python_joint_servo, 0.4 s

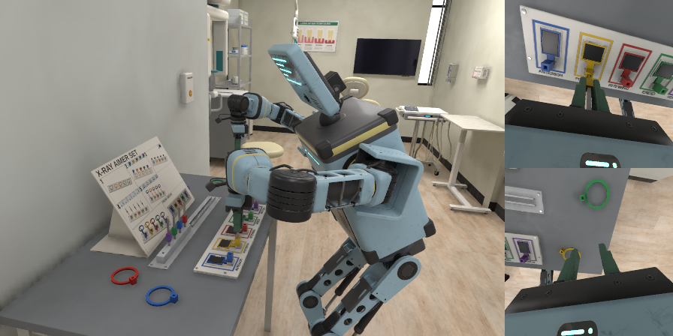R joints 137 79 -89 122 103 -104 44, 387 -386 174, 0 0 -100, 1 -100 0, 37. L joints 129 37 -99 118 -83 84 -120, 427 133 83, 0 0 -100, -35 -94 0, 12. Torso joints 390. Base. Camera 512 1058 605, -13 -93 -33, -99 12 3
right.servo_j([2.385, 1.376, -1.556, 2.129, 1.798, -1.817, 0.770])
right.gripper.move(0.037)
left.servo_j([2.253, 0.647, -1.724, 2.064, -1.452, 1.467, -2.095])
left.gripper.move(0.012)
torso.move(0.390)
base.move(0.000, 0.000, 0.000)

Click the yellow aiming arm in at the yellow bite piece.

left.servo_j([2.251, 0.648, -1.728, 2.072, -1.466, 1.462, -2.087])
left.gripper.move(0.026)
